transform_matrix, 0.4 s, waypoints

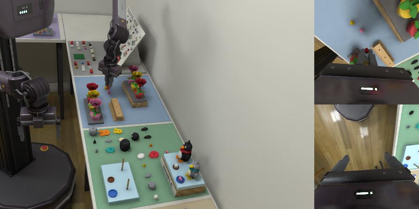R 389 -224 174, 0 0 -100, 71 71 0, 110. L 300 305 102, 0 0 -100, 100 6 0, 11. Base. Camera 1048 -773 975, -32 74 -59, 85 49 16
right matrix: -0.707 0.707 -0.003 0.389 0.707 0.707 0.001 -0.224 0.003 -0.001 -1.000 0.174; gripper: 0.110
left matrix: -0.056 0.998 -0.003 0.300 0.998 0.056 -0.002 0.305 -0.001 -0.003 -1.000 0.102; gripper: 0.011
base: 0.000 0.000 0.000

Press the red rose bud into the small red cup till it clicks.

right matrix: -0.707 0.707 -0.003 0.389 0.707 0.707 0.001 -0.223 0.003 -0.001 -1.000 0.174
left matrix: -0.485 0.875 -0.002 0.298 0.875 0.485 -0.006 0.284 -0.004 -0.005 -1.000 0.130; gripper: 0.000
